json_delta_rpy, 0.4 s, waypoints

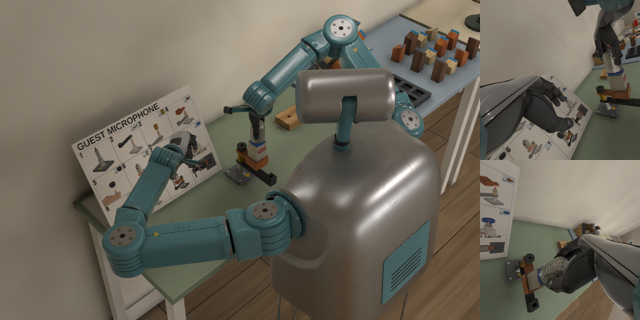R 457 -110 229, 0 0 -100, 61 -79 0, 38, tips 15 20 125, 24 73 126, 6 73 126. L 507 98 222, 9 -45 -89, -75 56 -36, 37, tips 15 -20 125, 24 -73 125, 6 -73 125. Base. Camera -507 873 1379, 53 -50 -68, -69 -72 0

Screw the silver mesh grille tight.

{"right": {"position": {"x": -0.3, "y": -0.4, "z": 0.8}, "rotation": {"roll": -0.3, "pitch": -0.4, "yaw": -8.0}, "grip": 0.49, "thumb": {"thumb_x": -0.5, "thumb_y": -4.9, "thumb_z": -0.1}, "index": {"index_x": 0.3, "index_y": 6.2, "index_z": 0.0}, "middle": {"middle_x": 0.0, "middle_y": 6.2, "middle_z": 0.0}}, "left": {"position": {"x": -0.1, "y": 0.1, "z": 0.2}, "rotation": {"roll": -0.1, "pitch": -0.1, "yaw": -0.3}, "grip": 0.38, "thumb": {"thumb_x": 0.1, "thumb_y": 0.0, "thumb_z": 0.0}, "index": {"index_x": -0.2, "index_y": 0.7, "index_z": 0.0}, "middle": {"middle_x": 0.0, "middle_y": -0.4, "middle_z": 0.0}}, "base": {"forward": -0.1, "left": -0.2, "turn_left": 0.0}}
